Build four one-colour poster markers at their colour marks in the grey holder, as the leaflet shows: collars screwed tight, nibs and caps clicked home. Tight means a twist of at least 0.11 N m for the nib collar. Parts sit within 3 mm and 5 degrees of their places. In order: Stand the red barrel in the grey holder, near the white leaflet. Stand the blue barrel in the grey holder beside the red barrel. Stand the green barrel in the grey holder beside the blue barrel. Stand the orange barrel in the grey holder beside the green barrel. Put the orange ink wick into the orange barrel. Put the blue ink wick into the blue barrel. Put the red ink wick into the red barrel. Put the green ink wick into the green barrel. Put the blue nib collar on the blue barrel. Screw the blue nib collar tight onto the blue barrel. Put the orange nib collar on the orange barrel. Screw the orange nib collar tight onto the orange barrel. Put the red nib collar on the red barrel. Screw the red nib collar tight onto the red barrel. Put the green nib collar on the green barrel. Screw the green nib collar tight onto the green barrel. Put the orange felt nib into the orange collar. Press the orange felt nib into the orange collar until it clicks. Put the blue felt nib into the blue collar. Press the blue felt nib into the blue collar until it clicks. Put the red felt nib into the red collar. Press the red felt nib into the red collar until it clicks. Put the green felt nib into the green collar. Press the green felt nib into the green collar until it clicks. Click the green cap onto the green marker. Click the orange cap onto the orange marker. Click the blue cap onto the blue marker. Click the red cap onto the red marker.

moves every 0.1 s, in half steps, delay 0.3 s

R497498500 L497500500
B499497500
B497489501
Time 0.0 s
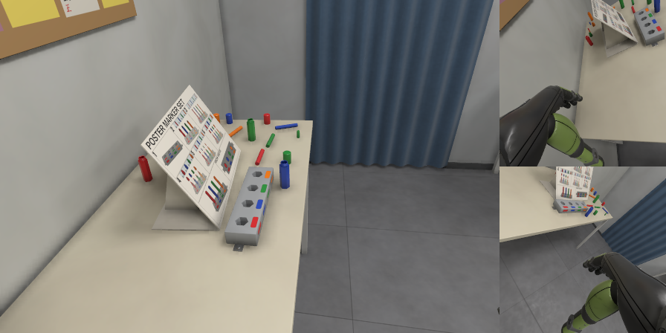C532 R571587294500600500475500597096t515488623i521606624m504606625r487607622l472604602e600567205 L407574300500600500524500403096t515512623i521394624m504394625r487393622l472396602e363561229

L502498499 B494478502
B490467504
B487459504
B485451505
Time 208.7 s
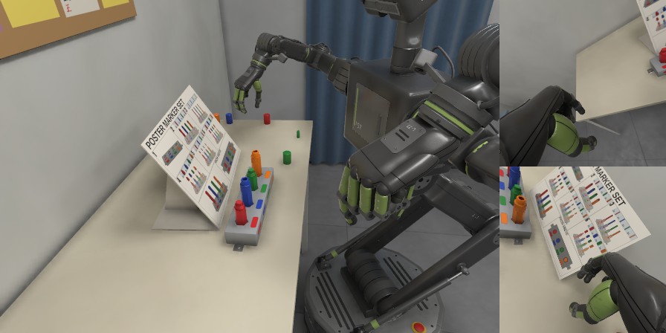C532 R490608530500600501417500444043t514518624i524576626m506576626r490540566l479539559e562585587 L534572336500600500599500511027t515483625i515425625m506456574r490459566l479461559e607577323

R492512606503486500500
R493514597502486499500
R493514582500488500500e502508499
R495512556501492502500
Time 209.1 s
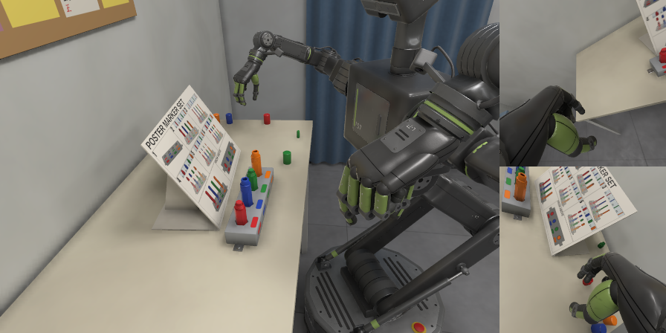C532 R489610554499600500423500436043t514518624i524576626m506576626r490540566l479539559e571590588 L534572336500600500599500511027t515483625i515425625m506456574r490459566l479461559e607577323

R497508528
R498502507
hold
hold
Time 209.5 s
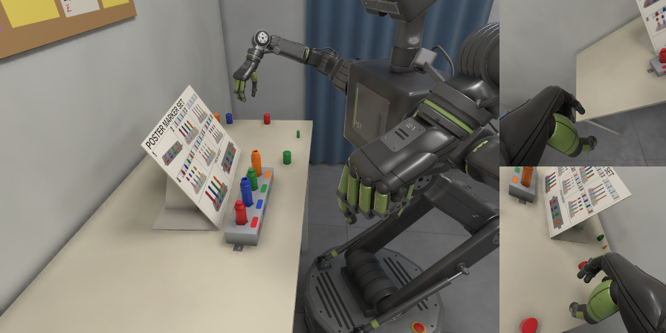C532 R488613570499600500428499430043t514518624i524576626m506576626r490540566l479539559e572592588 L534571336500600500599500511027t515483625i515425625m506456574r490459566l479461559e608577323

hold
hold
R497500497
hold
hold
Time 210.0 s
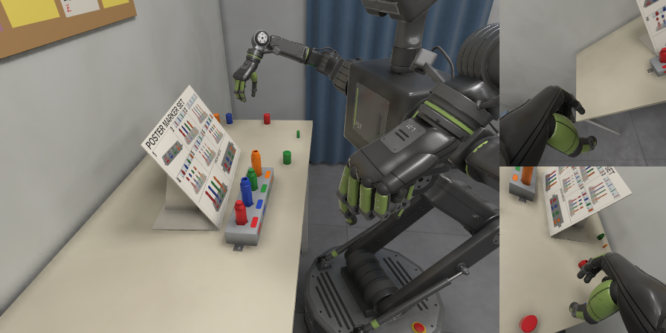C532 R488613570499600501428500430043t514518624i524576626m506576626r490540566l479539559e572591588 L534572336500600500599500511027t515483625i515425625m506456574r490459566l479461559e608577323

hold
B501497507
B503491522
B505484540
B507479553
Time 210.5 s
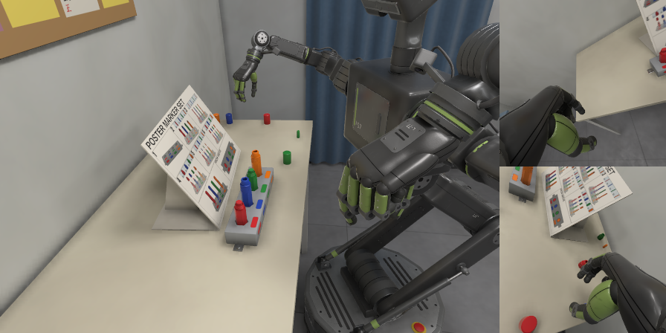C532 R488613569499600501428500430043t514518624i524576626m506576626r490540566l479539559e571591588 L534572336500600500599500511027t515483625i515425625m506456574r490459566l479461559e608577324

B509476559
B508477557
B507481547
B504488531
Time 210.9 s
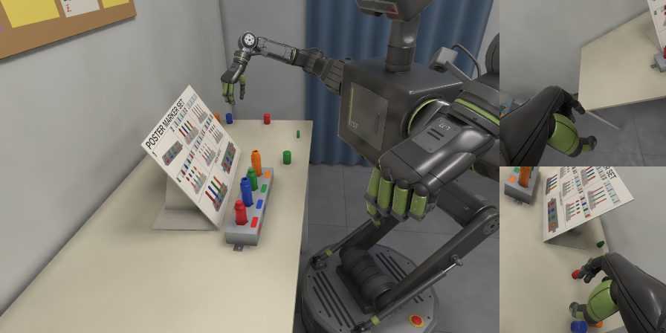C532 R474613563499600501436500423043t514518624i524576626m506576626r490540566l479539559e555591590 L544572335500600500598500522027t515483625i515425625m506456574r490459566l479461559e619577331

B502495514
hold
hold
hold
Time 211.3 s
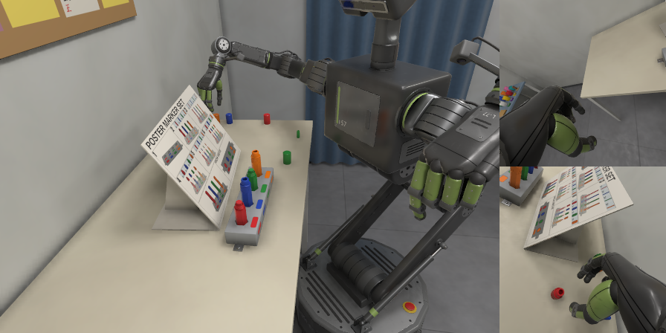C532 R454614552499600500448500415043t514518624i524576626m506576626r490540566l479539559e531591590 L556571338500600500593500536027t515483625i515425625m506456574r490459566l479461559e632577343

hold
hold
hold
hold
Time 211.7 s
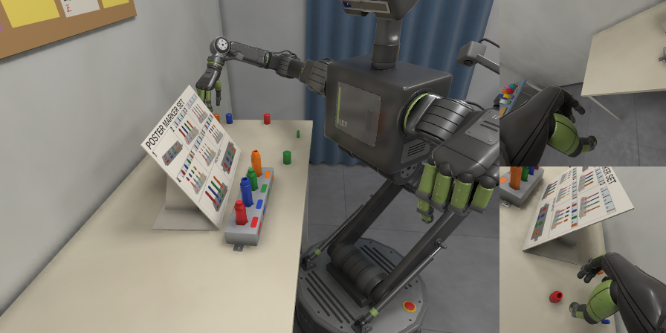C532 R454613551499600501448500415043t514518624i524576626m506576626r490540566l479539559e531591590 L557572337500600500593500536027t515483625i515425625m506456574r490459566l479461559e632577343

R500514497500496500500
R501530494500492500500
R501536494499492498500
R499536496499492498500
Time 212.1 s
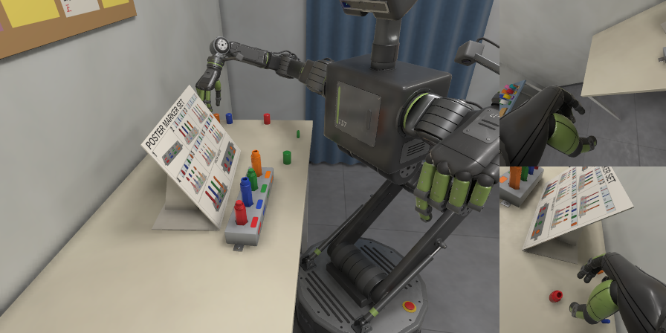C532 R454613551499600501448500415043t514518624i524576626m506576626r490540566l479539559e531591590 L557572337500600500593500536027t515483625i515425625m506456574r490459566l479461559e632577343

R499536498499490498500
R500536497500490500500
R500536497500490500500
R499536498499490498500t501505500i500494500m500494500
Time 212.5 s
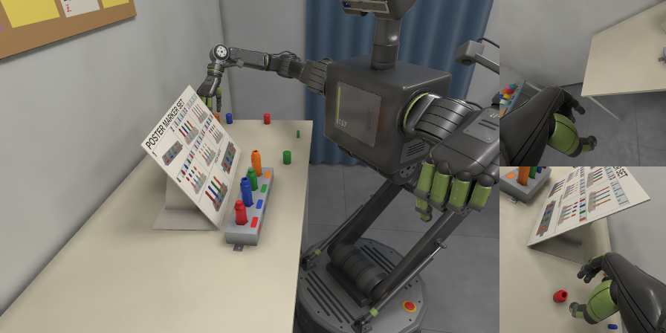C532 R454621551500600500453500412043t514518624i524576626m506576626r490540566l479539559e532592591 L557572337500600500593500536027t515483625i515425625m506456574r490459566l479461559e632577343

R499536498499492498500
R499538498500492500500t500505500i500494500m500494500
R499542498500494500500t500504500i500494500m500494500e499506498
R499546498t500504500i500494500m500494500e499510498
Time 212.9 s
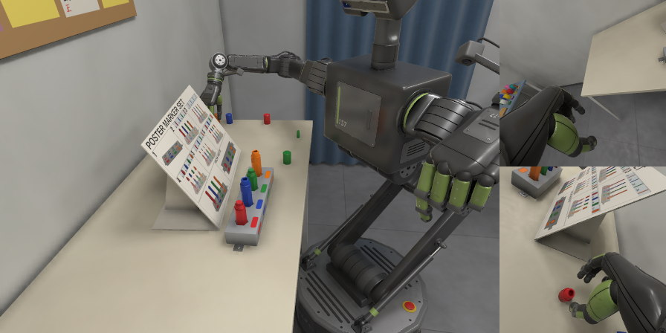C532 R454629550500600499460500408042t515519624i524575626m506575626r490540566l479539559e532591591 L557572337500600500593500536027t515483625i515425625m506456574r490459566l479461559e632577343

R499542498t500504500i500494500m500494500
R499536498500500500500t500505500i500494500m500494500
R499518498t500502500i500494500m500497500
R500506500t500503499i500497499m500498499
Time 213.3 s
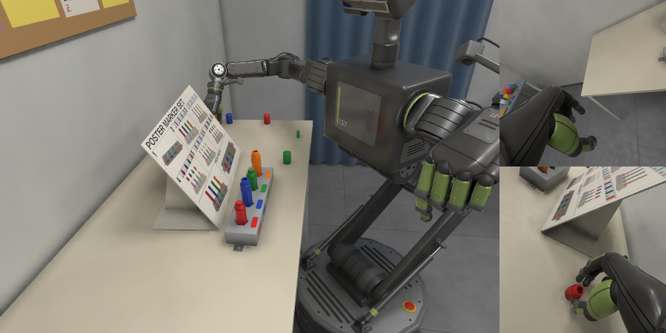C532 R454638550501600499464500407027t515524625i524567626m506567626r490540566l479539559e531592590 L557572337500600500593500536027t515483625i515425625m506456574r490459566l479461559e632577343

Rt501510497i499496498m500496498r500501498l500500499
Rt501516495i498494497m500494497r500500497l501500497
Rt502517495i498493497m500493497
R499498498i499492498r500500497
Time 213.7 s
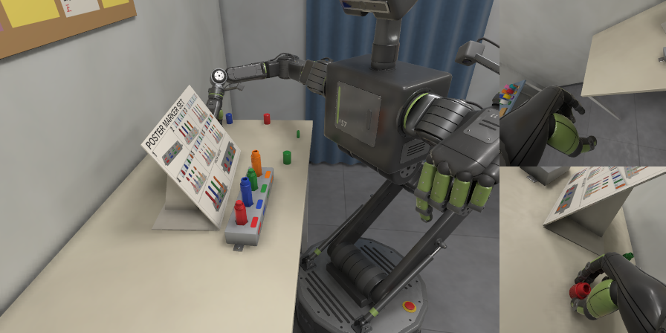C532 R454643550500600499464500407022t515525625i524562626m506563626r490540566l479539559e531592590 L557572337500600500593500536027t515483625i515425625m506456574r490459566l479461559e632577343

R499482498r500500497l501500497
R506464498500498500500t501515496
R538458492500488500500r500500497
R571460482500476500500r500501497l500500498
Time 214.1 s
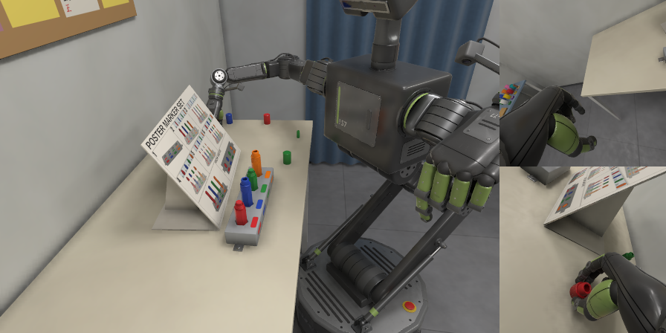C532 R455643550501600499464500407020t515528624i524563625m506563625r490540563l479539556e531592590 L557572337500600500593500536027t515483625i515425625m506456574r490459566l479461559e632577343

R588464465502472499500
R590466451502470499500
R585466439502468499500r500501498l500501499e523514502
R577468430500468497500e504512499
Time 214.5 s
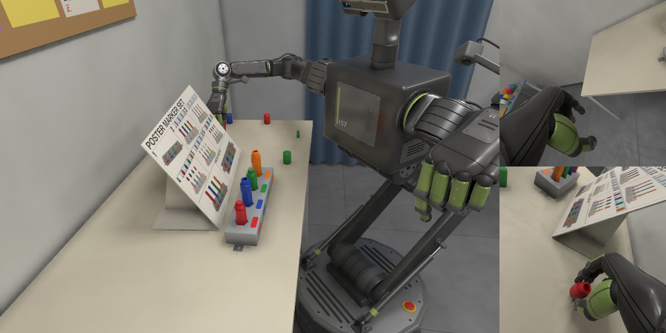C532 R462635548500600499473499404020t515527624i524562626m506563625r490540560l479539554e536594591 L557572337500600500593500536027t515483625i515425625m506456574r490459566l479461559e632577343

R570472421500468497500
R564474415499468498500r500501498l500501499
R558474410499468498500
R552476407499468498500
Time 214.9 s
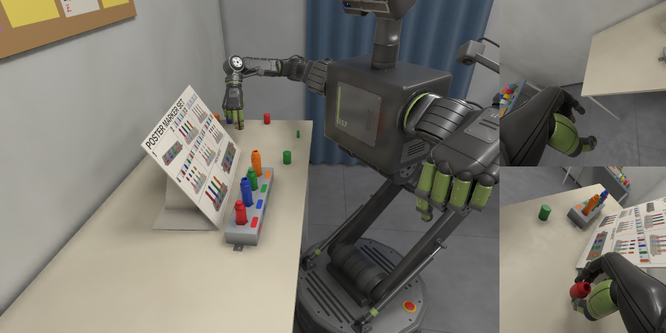C532 R481628535500600500495500400020t515527624i524562626m506563625r490541558l479540552e541597592 L557572337500600500593500536027t515483625i515425625m506456574r490459566l479461559e632577343

R546478402499468498500
R542478400499470498500
R536480397500470500500
R532480395499468498500
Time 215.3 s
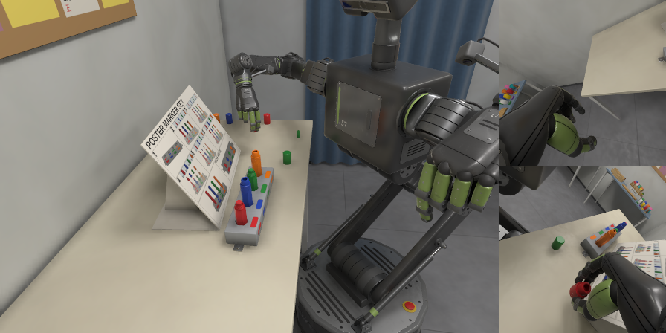C532 R493622515500600500520500402020t515527624i524562626m506563625r490542556l478541551e533592591 L557572337500600500593500536027t515483625i515425625m506456574r490459566l479461559e632577343

R528482396499468498500e393430425
R525482393499468498500e396426410
R520482392497470500500
R514484389497470500500
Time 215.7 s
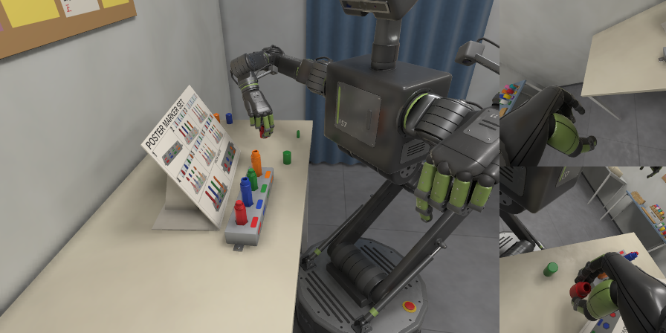C532 R501617493500600501542501409020t515527624i524562626m506563625r490542556l478541551e511580582 L557572337500600500593500536027t515483625i515425625m506456574r490459566l479461559e632577343

R508486391499470498500t502515496i498491497r499501500l500501500
R503486391499468498500e438466369
R500488391497468500500e452474368
R494488390497470500500e465486368
